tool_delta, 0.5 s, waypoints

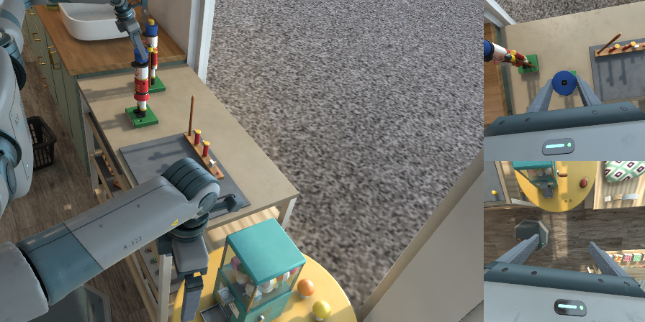R -8 685 397, 0 100 0, 33 0 -94, 128. L -283 829 1494, 29 94 18, 52 0 -85, 57. Base. Camera 1168, 11 67 74, 99 -16 0

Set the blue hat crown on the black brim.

R500500500500500500500 L494501514500500500490 B500500500
